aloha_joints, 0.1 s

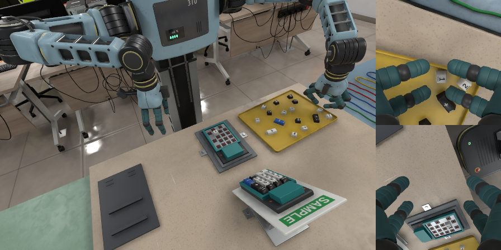R joints 117 64 -117 130 -82 81 88, 368 -214 135, 0 0 -100, -90 43 0, 70, tips 19 -43 131, 19 43 131, -19 43 131, -19 -43 131. L joints 92 58 -110 90 -95 79 51, 487 364 28, -6 16 -98, 95 30 -1, 17, tips 19 17 109, 19 -17 109, -19 -17 109, -19 17 109. Torso joints 699. Base. Camera 817 -248 543, -67 18 -72, 39 91 -13
[1.605, 1.012, -1.926, 1.572, -1.663, 1.383, 0.887, 0.15, 0.019, 0.017, 0.109, 0.019, -0.017, 0.109, -0.019, -0.017, 0.109, -0.019, 0.017, 0.109, 2.046, 1.109, -2.044, 2.269, -1.438, 1.407, 1.543, 0.63, 0.019, -0.043, 0.131, 0.019, 0.043, 0.131, -0.019, 0.043, 0.131, -0.019, -0.043, 0.131, 0.699, 0.000, 0.000, 0.000]

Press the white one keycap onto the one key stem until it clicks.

[1.570, 1.006, -1.936, 1.544, -1.685, 1.339, 0.884, 0.15, 0.019, 0.017, 0.109, 0.019, -0.016, 0.109, -0.019, -0.016, 0.109, -0.019, 0.017, 0.109, 2.046, 1.109, -2.045, 2.269, -1.438, 1.407, 1.543, 0.63, 0.019, -0.044, 0.131, 0.019, 0.043, 0.131, -0.019, 0.043, 0.131, -0.019, -0.043, 0.131, 0.699, 0.000, 0.000, 0.000]
